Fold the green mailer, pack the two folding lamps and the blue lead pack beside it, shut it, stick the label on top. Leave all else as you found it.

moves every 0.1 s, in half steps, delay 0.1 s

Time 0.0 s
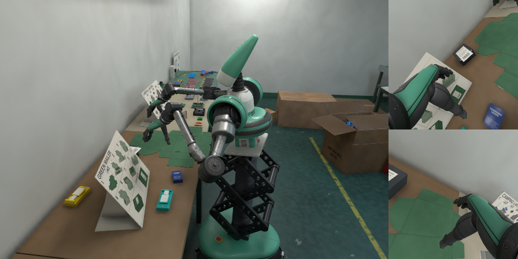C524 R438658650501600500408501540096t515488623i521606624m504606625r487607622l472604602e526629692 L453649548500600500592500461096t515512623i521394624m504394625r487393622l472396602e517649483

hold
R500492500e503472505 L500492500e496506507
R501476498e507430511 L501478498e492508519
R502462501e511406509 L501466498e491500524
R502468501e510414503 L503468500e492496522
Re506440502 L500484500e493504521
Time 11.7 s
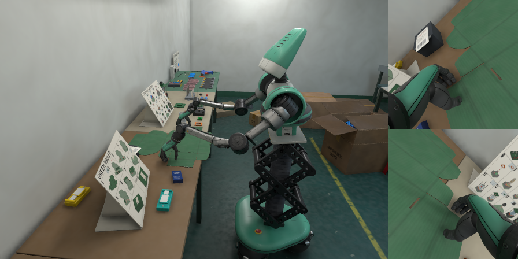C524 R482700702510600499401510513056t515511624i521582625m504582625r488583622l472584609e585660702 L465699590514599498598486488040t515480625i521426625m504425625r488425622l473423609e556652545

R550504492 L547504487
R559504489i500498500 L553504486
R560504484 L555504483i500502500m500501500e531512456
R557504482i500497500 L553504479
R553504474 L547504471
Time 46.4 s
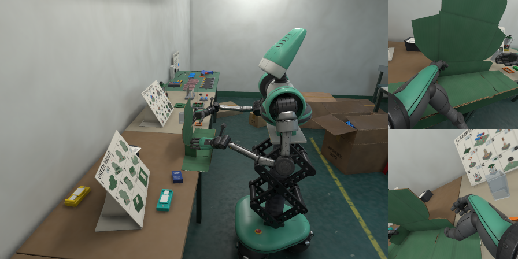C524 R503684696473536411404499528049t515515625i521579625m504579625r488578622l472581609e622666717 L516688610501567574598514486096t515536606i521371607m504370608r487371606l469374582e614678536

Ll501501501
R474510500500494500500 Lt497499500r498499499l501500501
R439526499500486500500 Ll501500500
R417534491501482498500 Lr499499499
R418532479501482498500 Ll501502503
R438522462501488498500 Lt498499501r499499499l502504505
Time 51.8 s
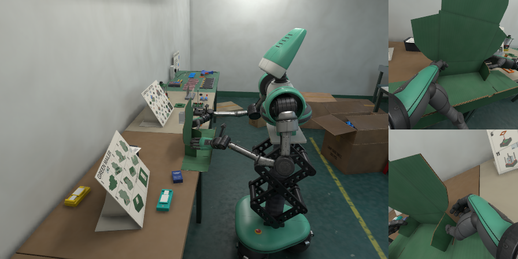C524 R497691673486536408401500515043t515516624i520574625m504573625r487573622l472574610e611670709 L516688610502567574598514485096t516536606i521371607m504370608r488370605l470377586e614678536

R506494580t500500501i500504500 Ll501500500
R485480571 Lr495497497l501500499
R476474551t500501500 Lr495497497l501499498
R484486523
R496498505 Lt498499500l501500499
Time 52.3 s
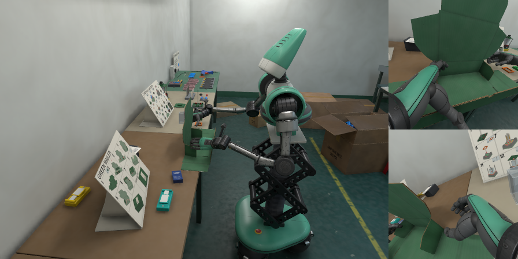C524 R496687689487536408401500514047t515515624i521578625m504578625r487579621l472581609e608666713 L516688611502567574598514485096t516536606i521371607m504370608r488369604l470375584e614678536

Ll501500499
Lr495498498l501500498
R528500500503498500500m500501500e531498515 L500504500501500496500t499499501l501499498
R583502503506494499500e583496532 L497502500501500493500t499499501r494498499l500499497
R627504506508492499500 L497500500499500492500l500499497
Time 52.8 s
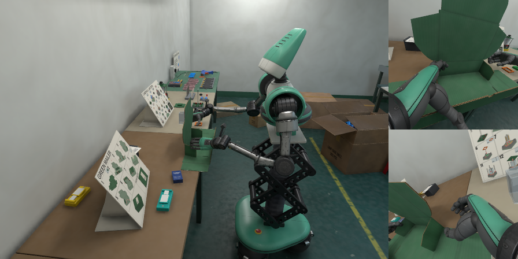C524 R503687689488538408401500513048t515515624i521578625m504578625r487579621l472581609e615666716 L516688610503567574598512485096t515536606i521371607m504370608r488368603l469375583e613678536

R642502503511490499500 L499500502500500490500l500498496
R642504501511488499500 L499500502500500490500
R640508497508490499500 L496500499500500490500r495500500l501498496
R640512491504492498500 L496500499500500487500
R642518485 L498500499500500487500r495501501
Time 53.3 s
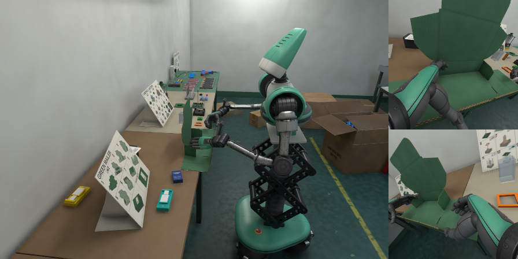C524 R540689688495546412400500506048t515515624i521578625m504578625r487579621l472581609e649660720 L516686611507567574599506486096t514536606i521371607m504370608r487367603l469373581e611678536

R611516485 L500502500500500490500l501499497
R556508492 Lr495502501l501499497e494504508
R514502499 L497504500t501500500r495502501l501499497
R499502502 Lr495502501l501499497
Lr495501501l501499496
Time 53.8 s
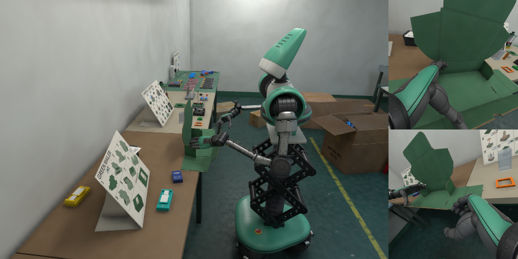C524 R555691686496546411400500505048t515515624i521578625m504578625r487579621l472581609e662658715 L516686610508567574599504486096t515536606i521371607m504370608r487369604l469373581e610678537

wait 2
R500500500
hold
Ll501499497
Lr496500501l501499497
Ll501499497
R499502494
R502508466
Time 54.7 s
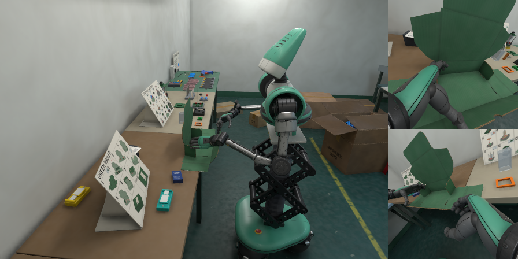C524 R555691686496546411400500504048t515515624i521578625m504578625r487579621l472581609e662658715 L516686610508567574599503486096t515536606i521371607m504370608r487369605l469373581e610678537

R503512437 Lr497501500
R489506444
R467496470i501501500
R450488492e457506521
R442484498e448506525
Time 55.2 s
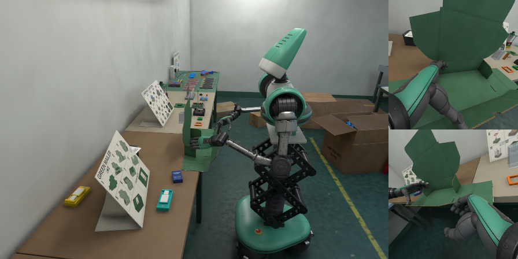C524 R551692676496546411400500504048t515515624i521578625m504578625r487579621l472581609e658660715 L516686610509567574599503486096t515536606i521371607m504370608r487370605l469373581e610678537

R443482494e448506522
R444484483m500500501 Lr498500500
R449484471 Lr498500500
R455488460
R470492452m501500500 Lr499500500
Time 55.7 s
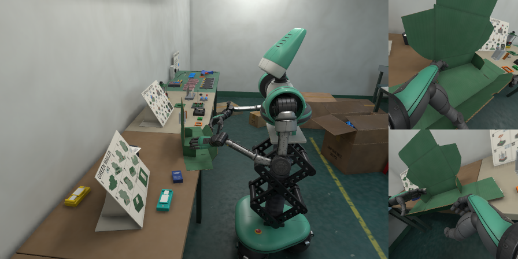C524 R537688672496546411400500504048t515515624i521578625m504579626r487579621l472581609e645662719 L516686611509567574599503486096t515536606i521371607m504370608r487369605l469373580e610678537

R482496446
R503502446
R519506451
R519506471
R506502489 Lr498499500
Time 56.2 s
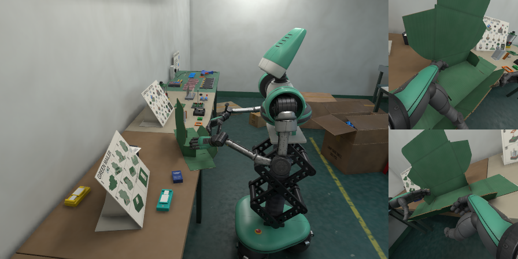C524 R536688659496546411400500505048t515515624i521578625m505578626r487579621l472581609e645664717 L516686610509567574599503486096t515536606i521371607m504370608r487369604l469373580e610678537

hold
R500500500 Lr499500500l501499498
R500504497t500503500i500497500m499497500r500497500l500495500
R501518483t500509500i500492500m499491500r500492500l500490500
R501532467t500512500i500489500m499487500r500488500l500486500
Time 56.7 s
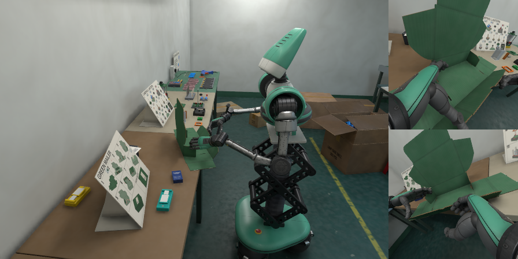C524 R536689658496546411400500505045t515517624i521577625m504576626r487577622l472578609e645664717 L516686610509567574599503486096t515536606i521371607m504370608r487369604l469373580e610678537

R500526469t500511500i500489500m500487500r500488500l501487500
R498508483t500511500i500489500m500494499r500489500l501494500
R498498490t500503500i500496500m500494499r500495500l500495500
R496496492t500503500i500495500m500496500r500496500
R496498492i500499500m501500500 Lr498501500
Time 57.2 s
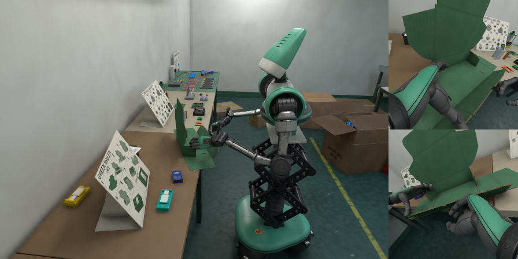C524 R536693652496546411400500505016t515531625i521562625m504561625r487562622l472563609e643666714 L516686610509567574599502486096t515536606i521371607m504370608r488369604l469373581e610678537

R496498492t500507498i499496499m500500499
R498496493t500501500i499500500m500499500
Rt500504499i500498500m500497500
R500498500t501508498i500496499m500497500
R499498502t500501500i500499500m500501500 Lr498499500
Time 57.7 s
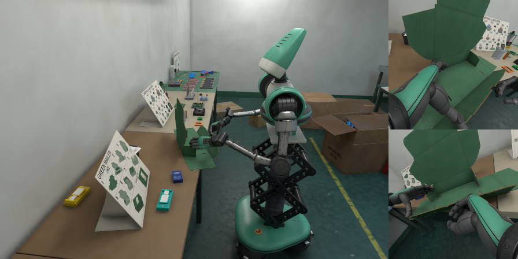C524 R535692651496546411400500505009t515535624i521559625m504559625r487560622l472562609e643667714 L516686610509567574599502486096t515536606i521371607m504370608r488370604l469373581e610678537

R500498500t500497501m500501500
R503500500i500502501 Ll500499498
hold
hold
R500498500
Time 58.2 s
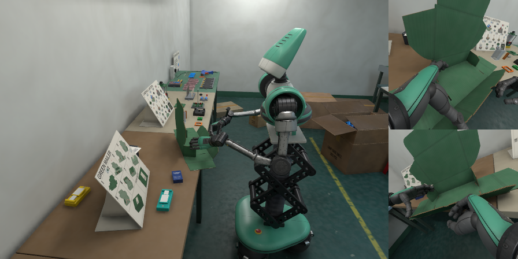C524 R536692651496546411400500505010t515534624i521559625m504560625r487560622l472562609e643666714 L516686610509567574599502486096t515536606i521371607m504370608r488369604l469373581e610678537

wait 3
R500500503t500494500i500506500m500506500r500506500l500506500
R502502507t500488500i500512500m500511500r500512500l500510500
R503502515t500484500i500516500m500516500r500516500l500512501 Lr498501501
R502502523t500486500i500514500m500513500r500513500l501512500
R503502534i500508500r500508500l501509500
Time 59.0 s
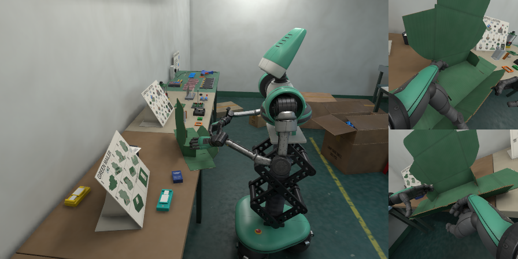C524 R536692653496546411400500505037t515521624i521573626m504573625r487574622l472574610e644666715 L516686610509567574599502486096t515536606i521371607m504370608r488369605l469373581e610678537

R504502542
R505500553 Lr497500500
R506500562
R508502572
R512498580
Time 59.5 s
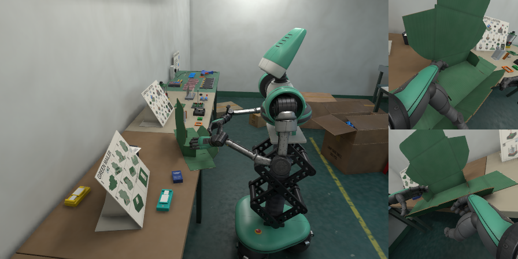C524 R538693666496546411400500505048t515515624i521578626m504578625r487579622l473580609e647663717 L516686610509567574599503486096t515536606i521371607m504370608r487369605l469373581e610678537

R533478576 Lr498500500
R549458564
R538464536 Ll500499497
R515484513 Ll500499497
Ll500499497
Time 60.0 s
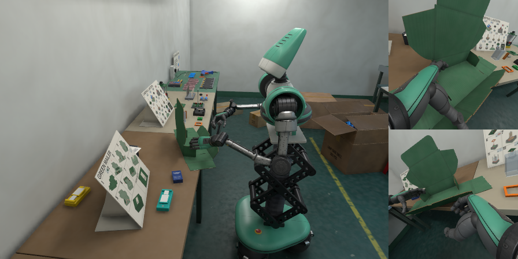C524 R546686682496546411400500505048t515515624i521578626m504578625r487579622l473580609e655658719 L516686610509567574599503486096t515536606i521371607m504370608r487369604l469373580e610678537

Ll500499498
R494496501503500500500 Lr498500500
R466468513516496500500
R434438523530490501500e426452571
R413422530538488501500e400434581
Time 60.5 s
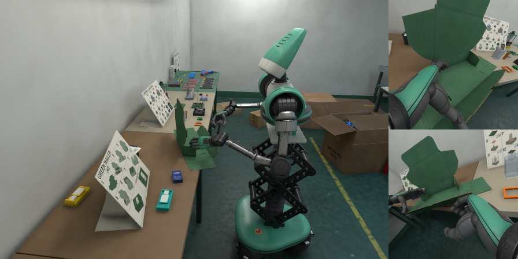C524 R541682683498552415400500503048t515515624i521578626m504578625r487579622l473580609e647653726 L516686610509567574599503486096t515536606i521371607m504370608r487369604l469373580e610678537

R412428528541488500500
R413450521540490502500e394466531
R410478514538490501500e393512495
R401498507541490500500e378544462
R382514498547488503500e358540443
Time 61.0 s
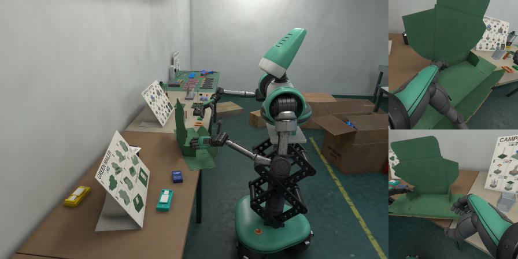C524 R519672691506578438400502492048t515515624i521578626m504578625r487579622l473580609e618649732 L516686611509567574599503486096t515536606i521371607m504370608r487369604l469373581e610678537

R367524494553486502500e348510439
R361528492556484502500
R360528493557484503500 Lr499500500
R360532493557484503500
R374536492551486504500
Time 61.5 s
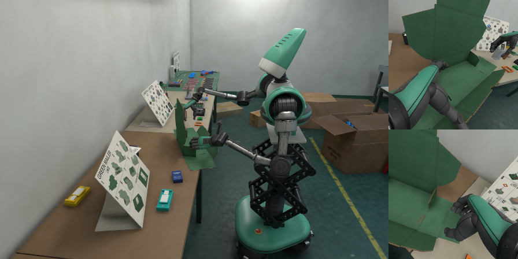C524 R485679692513597481402509480048t515515624i521578626m504578625r487579622l473580609e580644714 L516686611509567574599502486096t515536606i521371607m504370608r488369604l469373581e610678537

R405548489536490504500
R440560492519496502500
R469566493507498504500 L502502501
R487564494
R495560496 L500504503r498500500
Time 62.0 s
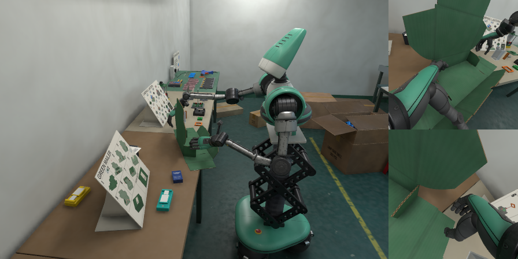C524 R467693692513599504404513477048t515515624i521578626m504578625r487579622l473580609e567638698 L516686610509567574599503486096t515536606i521371607m504370608r488369604l469373581e610678537

R501548498 L500504500
R508526499 L500504500r497501500
R514508501 L500504500
R517502504
R523502506498502499500 L500506500
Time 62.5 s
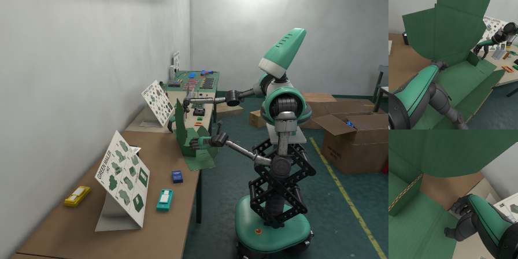C524 R468700692512599504404512476048t515515624i521579626m504578625r487579622l473580609e569642699 L516687610509567574599503486096t515536606i521371607m504370608r488370604l469373580e610678537

R535502511498508499500
R548504511500514500500 Lr496500500
R554504511501516498500
R556504510500516497500 Lr496500501
R556504507500516497500i500498500m500500501e550516544
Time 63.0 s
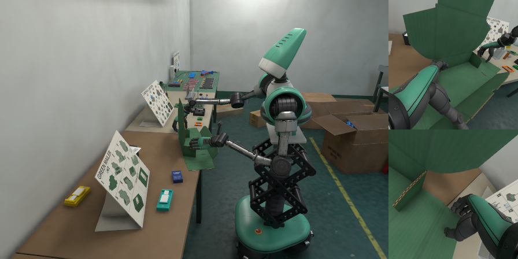C524 R479700695511599503402512486049t515515624i521579626m504579625r487579622l473580609e581650710 L516687610508567574599503486096t515536606i521371607m504370608r488369604l469373580e610678537

R555504506500516497500 Lr496500501l500500498
R553504505500516497500 Lr495500501l500500498
R551504504498516499500i501498499 Ll500500498
R551506504498514499500 Ll500500498
R543506502498512496500 Lr495501501
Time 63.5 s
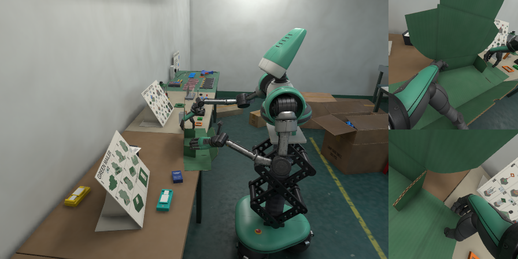C524 R492700696511599501401511500048t515515624i521578625m504579626r487579622l473580609e593653719 L516687610508567574599503486096t515536606i521371607m504370608r488368604l468373580e610678537

R523504501i500499500m500499500 Ll500500499
Ll500500499
R502506501i499499501 Lr495501500
Ri499500501 Lr495501500
R509506502501504498500m499498500 Lr495501500l501500498
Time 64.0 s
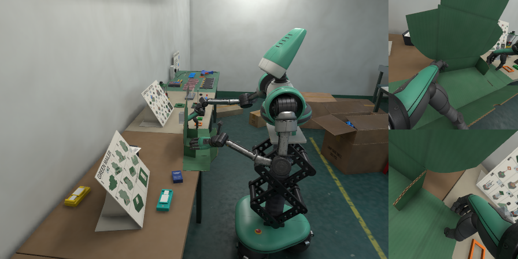C524 R496700695512599500401512503049t515515624i521577625m504580625r487579622l473580609e595653720 L516687610508567574599504486096t515536606i521371607m504370608r488369605l468373581e610678537

R523506498501508498500m500497500
R535508498500510497500
R542508496500512497500
R537508497500512497500m500496499
R523508498 Ll501500499
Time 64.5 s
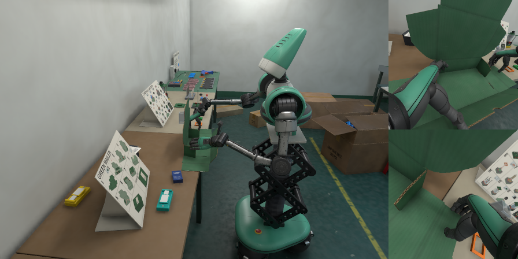C524 R503699694511599499401511511049t515515624i521578626m504580626r487579622l473580609e601654723 L516687610508567574599504486096t515536606i521371607m504370608r488370605l468373580e610678537

Rm500495499 Ll501500499
Lr495499500l501500499
Ri500500499 Ll501500499
R502504501m500495499 L503496503t500496504i500504504m500504504r498504504l502504506
R500494503m500495499 L509480502t500490509i500510509m500510509r499510508l503509511
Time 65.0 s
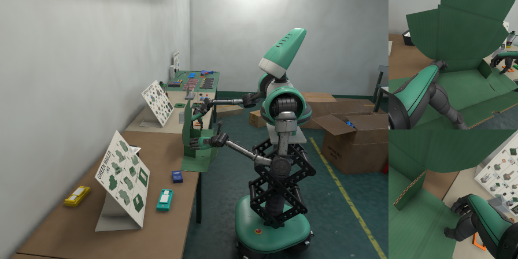C524 R504700694511599499401511513048t515515624i521577625m504578625r487579622l473580609e602654723 L516687610508567574599503486096t515535607i521371608m504371609r488370606l468374581e610678537

R499482502 L514458501t500489509i500511509m500512509r500513510l503511512
R496474502m500500501 L516434506t500491507i500512509m500512509r500512509l503510511
R497472500i500501501m500503501 L514430509497504500500t500493504i500512508m500512508r499511508l503510509
R500474500498500499500 L505444509492510504500i500512507m500511507r499512506l501510508
R507476501494500501500 L498464509486516507500t500496502i500513506m500512504r500513504l501511508
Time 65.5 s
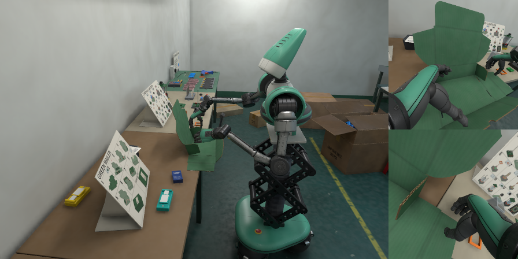C524 R504694694512599499402512513048t515515624i521579625m504577625r487579622l473580609e601652723 L519673612511569572598503483096t515521618i521390622m504390623r487390620l472390598e605677536

R522480502486500501500m500501500 L492482509482522509500t500496503i500512504m500512502r500513502l500509506
R536482504480500502500 L489492507480524509500t500493504i500509502m500511501r500511500l501510506
R542482506476500504500 L489494507480524509500t500492503i500509500m500512500r500512500l500508504
R543480504476498504500 L489494507478524511500t500489504i500511500m500512500r500512500l500509504
R543480504476498504500 L489494507478524511500t500488502i500511500m500512500r500512500l500508503
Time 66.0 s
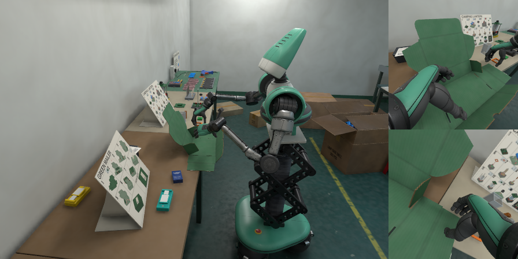C524 R512689695509598482401511510049t515515624i521579626m504578625r487579622l473580609e611650730 L517671613518581555592506462088t515511623i521408625m504409625r488410622l472405607e591673533

R541482503477500502500 L488494505478524511500i500512500m500512500r500512500l500508502
R540482505477500502500 L489494507481524510500t500490500i500511500m500512500r500512500l500511501
R540482505476500504500e554464529 L489496507481524510500t500489500i500511500m500511500r500505500l500514500
R542482506476500504500e555458527 L491496505478524511500t500488500i500505500m500505500r500505500l500511500
R543482504476500504500 L492494506478526511500t500488500i500505500m500504500r500503500
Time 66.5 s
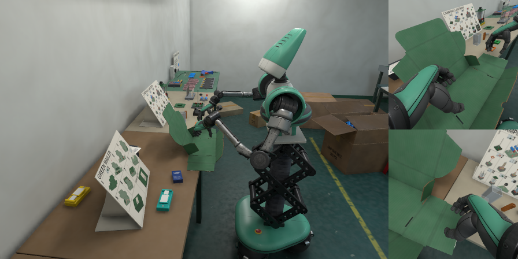C524 R523684695506593463401509508049t515515624i521579626m504578625r487579622l473580609e625642737 L514670614519592535581505442053t515493625i521425626m505426625r488424622l472423609e579668533

R543482504476498504500 L491494508478526511500t500489500
R541486503478498505500 L491496508480524509500t500493500i500501500m499500500
R537492502478498508500 L491496508478524511500t500494499i500505499m500502499
R537500499478496511500 L489496507480524512500t500499500i500501500m499500500
R535510498479496513500 L489494507480524512500t500498500i500501500
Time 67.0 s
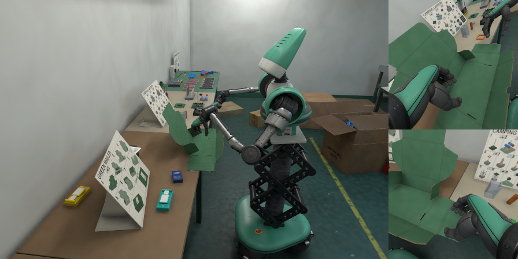C524 R533680694501584445400504505049t515515624i521579626m504578625r487579622l473580609e639635739 L511669615515598512565499424038t515481624i521429625m504428625r488427622l472425609e569662536

R533516498480496518500 L492496506480524509500t501491499i500503499m500502500
R533518498480496518500 L492496506480524509500t500497500i500499500m501500500
R533518498479494519500 L494496508478524511500
R532518496481494520500 L491496508480524512500m500499500
R532518496481496520500 L491496508480524512500
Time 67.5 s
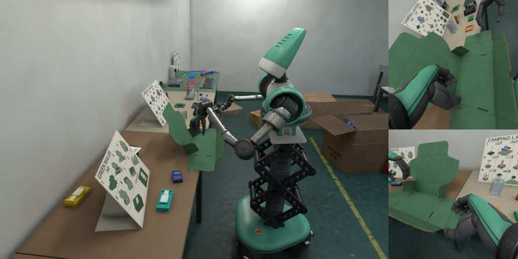C524 R541684693490572431401487501049t515515624i521579626m504578625r487579622l473580609e653649727 L509668617506599491548489413035t515478624i521428625m504428625r488427622l472425609e561656540

R532518496479494519500 L492496506480524509500
R531520494479494519500 L494510511482522509500
R529518496481494520500 L494540516491512505500
R529518496482494519500 L495568522
R529518496480494518500 L495580525
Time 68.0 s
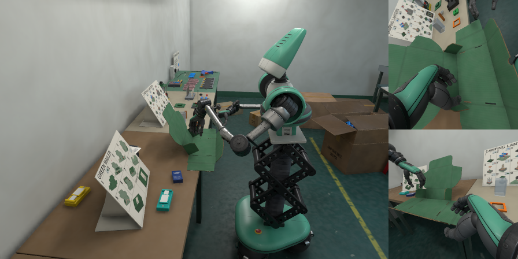C524 R549688691482556419405470501049t515515624i521579626m504578625r487579622l473580609e660661712 L507675620498598479536481409036t515479624i521428625m504428625r488427622l472425609e558654544

R529520493482496516500 L497576523
R526526490487496513500 L499566517
R521530487 L500558510
R517530486499498502500 L501554506
R516532484 L499552504
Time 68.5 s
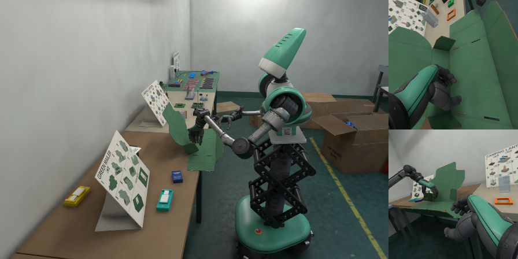C524 R555695688479546414408461502049t515515624i521579626m504578625r487579622l473580609e662666703 L506693624499598479536481409036t515479624i521428625m504428625r488427622l472425609e562659546

R516534484 L499550504
R514528486e508502491 L502544504
R508516491e504498498 L503524503
Li500496501
R497500500500500500500 Li501494502
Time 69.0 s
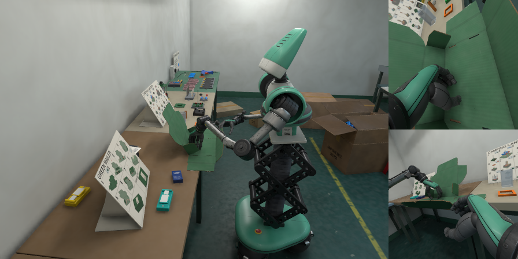C524 R558700686479546414408461501049t515515624i521579626m504578625r487579622l473580609e663666701 L506699625497598480537483409034t515479624i520432624m504428625r488427622l472425609e564661546

L502518494i501493502
R499498502 L502516494i501492502
L499508494i501491502
L494502495i501490502
L484502497i501490502
L472502500i501490502
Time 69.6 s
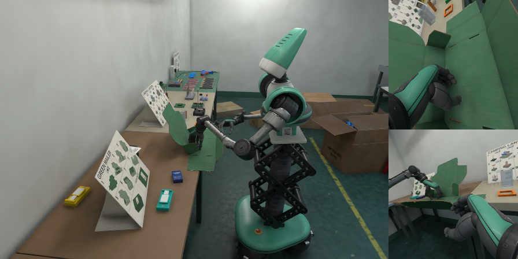C524 R558700686479546414408461501049t515515624i521579626m504578625r487579622l473580609e663666701 L505698625498598480536482408034t515479624i521430625m504428625r488427622l472425609e563661547

L466502500i500490502
L463504501
L463504501
L472504500i499493501
L495504496
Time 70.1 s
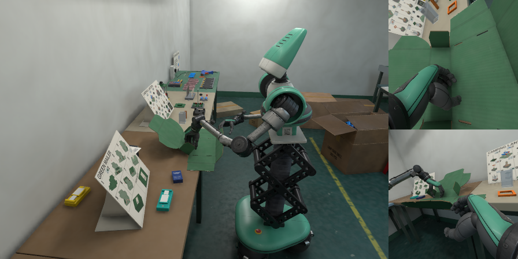C524 R558700686479546414408461501049t515515624i521579626m504578625r487579622l473580609e663666701 L498698626498598480536482408037t515479624i522426626m504428625r488430621l472425609e559658551

L517504496i499495500r499497501
L525508495r499497501
L525514498i501499500r500499500
L523520498i501501500r500501500
L521526497i501502500
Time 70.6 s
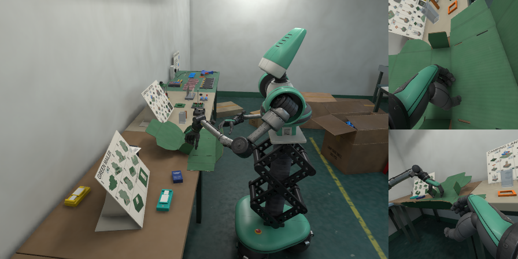C524 R558700686479546414408461501049t515515624i521579626m504578625r487579622l473580609e663666701 L501698625497598480537483409039t515479624i519422626m504428625r487426622l472425609e562660548

Li502503500
Li502503500
Li503504500
Li503505500
L511520493t500506500i504499500m500494500r500494500l500494500
L515510491t500511500i504492500m500488500r500488500l500490500
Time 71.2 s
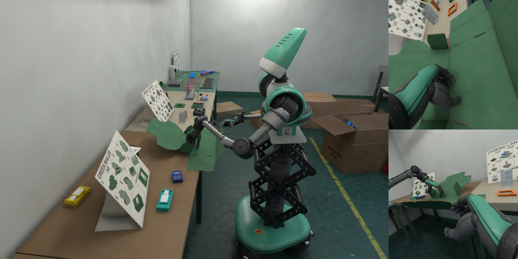C524 R558700686479546414408461501049t515515624i521579626m504578625r487579622l473580609e663666701 L502698626496598482537484408038t515479624i519424625m504428625r487427622l472425609e562660548

L519502492t500516500i505484500m500484500r500484500l500485499
L519494495495500496500t500515500i505480500m500486500r500486500l500487498
L518488500497492497500i505481500m500491500
L521486507501474498500i503485499
L521486512504458501500i498498500
